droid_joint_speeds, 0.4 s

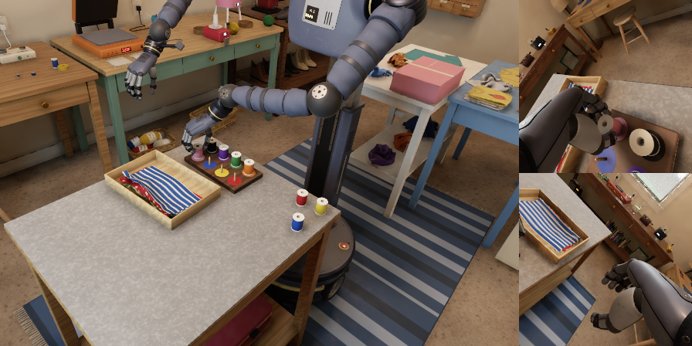R joints 56 84 -90 99 77 -15 4, 479 -440 952, 8 3 -100, 95 28 9, 52, tips 15 13 124, 21 80 125, 3 80 126, -13 80 122, -27 83 109. L joints 46 -4 -92 71 18 -52 54, 449 -187 841, 0 0 -100, -78 62 -1, 26, tips 15 -27 124, 21 -68 125, 4 -67 126, -13 -62 122, -28 -64 109. Torso joints 833. Base. Camera 1101 669 1525, -61 -53 -59, -69 72 7

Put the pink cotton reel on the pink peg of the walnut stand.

[0.00, 0.00, 0.00, 0.00, 0.00, 0.00, 0.00, 0.46, 0.000, 0.000, 0.000, 0.000, 0.000, 0.000, 0.000, 0.000, 0.000, 0.000, 0.000, 0.000, 0.000, 0.000, 0.000, -0.01, 0.00, 0.00, -0.02, -0.01, 0.02, 0.00, 0.88, 0.000, 0.000, 0.000, 0.000, 0.000, 0.000, 0.000, 0.000, 0.000, 0.000, 0.000, 0.000, 0.000, 0.000, 0.000, 0.000, 0.000, 0.000, 0.000]
